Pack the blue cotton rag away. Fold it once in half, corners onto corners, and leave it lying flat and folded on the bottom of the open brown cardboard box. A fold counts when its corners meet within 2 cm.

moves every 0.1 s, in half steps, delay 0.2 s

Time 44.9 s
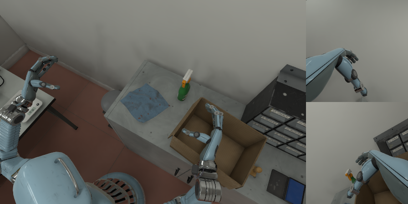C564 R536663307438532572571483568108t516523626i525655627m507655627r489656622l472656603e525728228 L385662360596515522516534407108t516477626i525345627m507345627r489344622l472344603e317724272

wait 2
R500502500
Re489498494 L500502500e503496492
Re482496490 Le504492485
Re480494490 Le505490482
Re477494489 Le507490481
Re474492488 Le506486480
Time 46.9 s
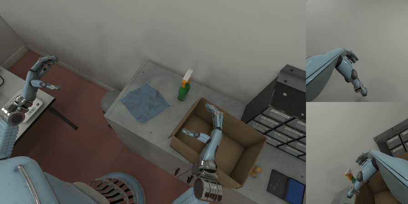C564 R536663307438532572571483569108t516523626i525655627m507655627r489656622l472656603e504717218 L385662360596515522516534407108t516477626i525345627m507345627r489344622l472344603e321707255

Re486486493 Le496476491
Re489488496 L500498500e497480493
R500498500 Le497486497
hold
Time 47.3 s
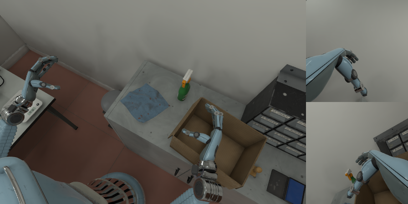C564 R536663307438532572571483569108t516523626i525655627m507655627r489656622l472656603e500713215 L385662360596515522516534407108t516477626i525345627m507345627r489344622l472344603e321701252

hold
hold
hold
Li499500500m500502500
Li497500500m499522502r500512503l500503502
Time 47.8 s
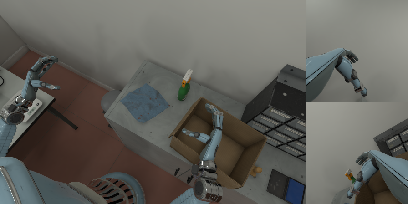C564 R536663307438532572571483569108t516523626i525655627m507655627r489656622l472656603e499712215 L385662360596516522516533407108t516477626i525345627m507345627r489344622l472344603e320699252

Li494500500m498556491r499548501l502530515
Li493500500m500573472r500579478l507571508
Li494500500m502561455r501576450l509588473
Lr501544452l505561449
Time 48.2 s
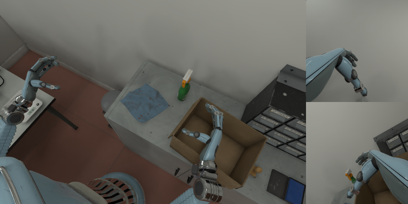C564 R536663307438532572571483569108t516523626i525655627m507655627r489656622l472656603e499712215 L385662360596516522516534407096t516477626i521345627m505385625r488375626l473362614e320699252

Lr501514471l502524457
Lt500500499m500503494l500502479
Lt500501499r501501497l501501492
Lt500501500r501501498l501500494
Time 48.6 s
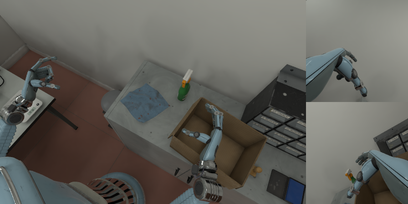C564 R536663307438532572571483569108t516523626i525655627m507655627r489656622l472656603e499712215 L385662360596516522516533407073t516477627i516345627m507431584r489436574l479439570e320699252

Ri499500500m500494501r500499500 Lt500503499l502500497
Ri496500500m499470500r499485504l500493505 Ll501500498
Ri493500500m499431482r499436494l503458517
Ri493500500m500429464r501414465l508419500 Lt500501500
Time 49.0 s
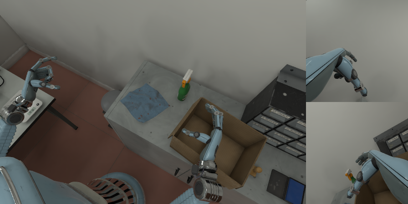C564 R536663307438532572571483569108t516523626i524655627m506652628r489655623l472656603e499712215 L385662360596515522516534407073t516477626i516345627m507431582r491437572l479439564e320699252

Ri497500500m499448456r502432451l508416462
Ri497500500m501479471r502469461l504448448 Ll501500500
hold
Rt500500499m501498496r501498496l500501485
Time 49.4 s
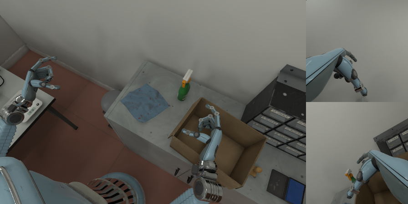C564 R536663307438532572571483569076t516522627i518655627m506573589r489568585l479565591e499712215 L385662360596515522516534407073t516477627i516345627m507431582r491437571l479439563e320699252

Rt500499499r501499497l501501495
R490502507498500501500t500506501i500491500r501499494l501500496 L511502506497502503500t500493500i500509500
R460508532487500501500t500510500i500488500r500499495 L547512525492512510500t500491502i500512500
R431514556478500504500i500488500 L577522544485520516500t500489500i500512500
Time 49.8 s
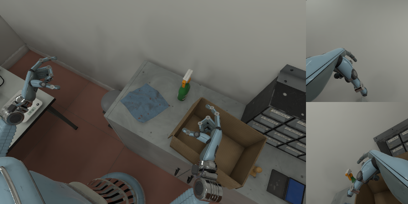C564 R536663307438532572571483568071t516525627i516655627m507569582r490564576l479561565e499712215 L385662360596516522516533407073t516477627i516345627m507431582r491437571l479439563e320699252

R421518567473502504500t500511500i500488500 L587526550481524520500t500491500i500512500
R422518565473502504500t500509500i500488500 L590526547481524522500t500488500i500512500
R422516560473500504500i500488500 L588530539486524522500i500512500
R422518560473500504500t500505499i500488500 L587536535488524521500i500512500
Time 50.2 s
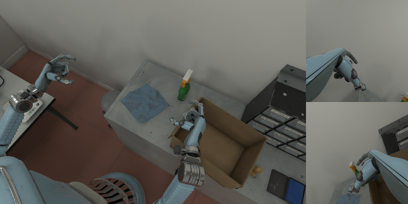C564 R523667317438540567572495570053t516535627i516641627m507569582r491563572l479561563e498712222 L399667367596527507500525403054t516465627i516359627m507431582r491437571l479439563e321697269

R425520561475500503500t500505499i500488500e483480567 L581544529490524522500t500495498i500512500
R429524557477500502500t500508500i500488500 L580550520496524524500t500496499i500512500
R438534546479500498500t500511500i500489500e493486538 L578556511501526522500t500489500i500511500
R449546537482500495500t500511500i500495500e508490512 L575564505503526521500t500488500i500505500
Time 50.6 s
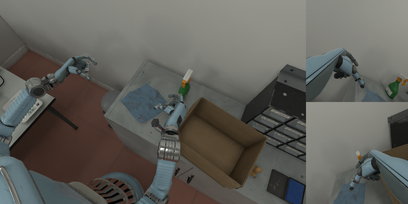C564 R503672332437552557572512568037t516543628i516623627m507569582r491563572l479561563e496708236 L420677375589544484476513404037t516457628i516377627m507431582r491437571l479439563e324688289

R463558526487500491500t500512499i500496500e500502496 L574568499506526522500t499488500i500504500
R473568517490500487500t500512499e487516482 L573570497508528523500t499488499
R484580508492500484500t499500500e483526464 L573572495508528523500t499500500i500502500m500500499
R493588499497500479500t499500500i500497500m500498497r500500497l501500498e483532448 L574572494509528520500t499500500m500501500
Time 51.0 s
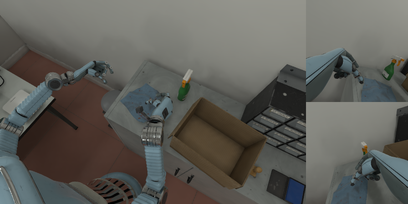C564 R493684339441563551573517566020t517556628i516615627m507570582r491563572l479561563e495706241 L436692375575558468454510412020t517445628i516385627m507431582r491437571l479439563e334687301

R498596492499500478500t499501500i499500500m500499500r500500499l501500500e480534439 L575574492509528520500t499495499
R500600491499500478500t499505500i500498500m500499498r500500498l501500499e480530437 L575574492508528523500t500495499
R500598491499500478500m501499496r500500497l501500497 L574572494508528523500
R500586491500500480500r500500496 L566564494508524518500t499500500
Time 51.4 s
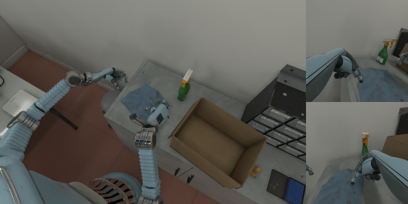C564 R492705339451572549576507565017t517558628i516613627m507569582r491562571l479561562e491712231 L452709374557570457435506425016t517441627i516386627m507431582r491437571l479439563e349689310

R499548494i500499500r500500496l500500497 L537536494505514511500t499499500i500503500m500501497r500500498l501500498
R498512496501500497500t499503499i500502500m500499501r500501503l500500503 Li500501500m500501500r499500500l501500500
Lt499497500i500502500m501501497r500500498l501500498
R500500500t499499500i500501500 L500500500i500498500m501500500r500500501l501500501
